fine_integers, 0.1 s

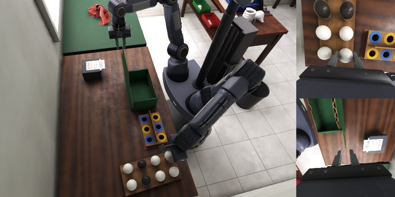R 434 -225 240, -1 0 -100, 99 -17 -1, 25. L 405 392 77, 20 -4 -98, -15 -99 1, 44. Camera 636 579 944, -25 -50 -83, -92 38 5
43387,-22478,24028,-24016,-20181,64,2500,40466,39233,7733,30944,-2391,3207,4375

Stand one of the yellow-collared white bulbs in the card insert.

43368,-22482,24035,-24017,-20181,61,2500,40553,38959,11860,30942,-2397,3199,4195
